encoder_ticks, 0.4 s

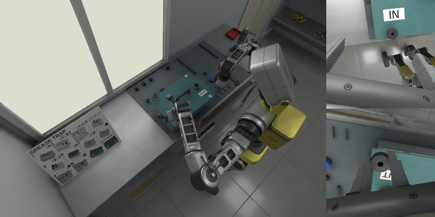R joints 91 26 -78 120 97 -100 -102, 321 -51 234, -1 0 -100, -29 96 0, 26. L joints -2 108 19 123 115 -76 12, 363 306 309, 24 -19 -95, -43 -90 7, 110. Torso joints 468. Base. Camera 90 721 1219, 34 -38 -86, -73 -68 1
3082,2344,1157,3413,3154,910,886,26,2024,3276,2267,3443,3352,1184,2183,110,468,0,0,2048

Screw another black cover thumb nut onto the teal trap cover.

3106,2289,1138,3327,3148,924,611,16,2025,3275,2267,3445,3352,1184,2184,110,468,0,0,2048
